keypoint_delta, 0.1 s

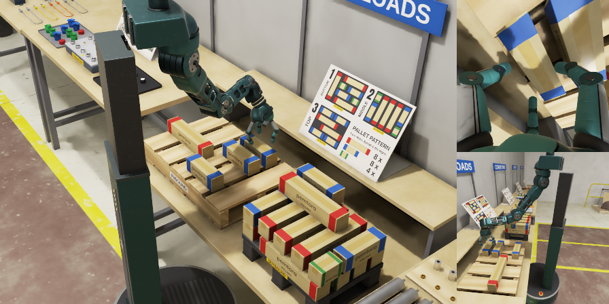R 128 1328 2056, 0 100 0, -91 0 41, 84, tips 0 -50 152, 44 25 153, -44 25 152. Base. Camera 1520, 0 56 83, 100 1 0

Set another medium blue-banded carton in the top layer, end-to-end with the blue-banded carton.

R500502500505500498495500502t500497500i503501499m497501500 B500500500
